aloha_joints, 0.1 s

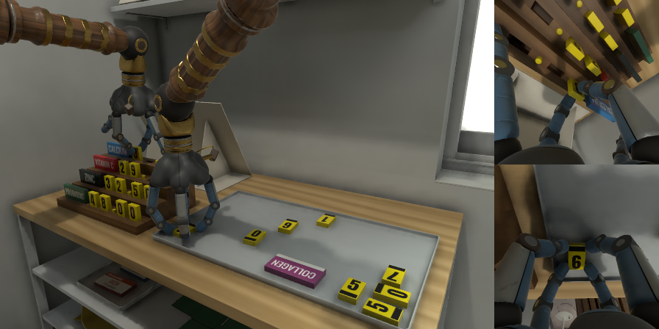R joints 14 46 -106 56 55 -57 -148, 603 -12 21, 1 0 -100, -89 -46 0, 43, tips 0 -31 177, 32 1 178, 1 32 177, -32 -1 177. L joints 19 35 -47 57 14 -81 5, 776 228 151, 10 16 -98, -96 28 -5, 14, tips 0 17 178, 138 0 164, 0 -17 179, -143 0 160. Torso joints 691. Base. Camera -33 -386 377, 91 32 -28, 32 -95 -2
[0.323, 0.610, -0.814, 0.991, 0.249, -1.409, 0.083, 0.07, 0.000, 0.017, 0.178, 0.138, 0.000, 0.164, 0.000, -0.017, 0.179, -0.143, 0.000, 0.160, 0.247, 0.806, -1.847, 0.985, 0.965, -0.990, -2.580, 0.22, 0.000, -0.031, 0.177, 0.032, 0.001, 0.178, 0.001, 0.032, 0.177, -0.032, -0.001, 0.177, 0.691, 0.000, 0.000, 0.000]

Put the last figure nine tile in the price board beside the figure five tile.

[0.325, 0.609, -0.814, 1.001, 0.248, -1.417, 0.084, 0.07, 0.000, 0.016, 0.178, 0.142, 0.000, 0.161, 0.000, -0.016, 0.179, -0.147, 0.000, 0.156, 0.249, 0.807, -1.846, 0.987, 0.966, -0.991, -2.581, 0.15, 0.000, -0.027, 0.176, 0.025, 0.000, 0.175, 0.000, 0.027, 0.176, -0.027, 0.001, 0.176, 0.691, 0.000, 0.000, 0.000]
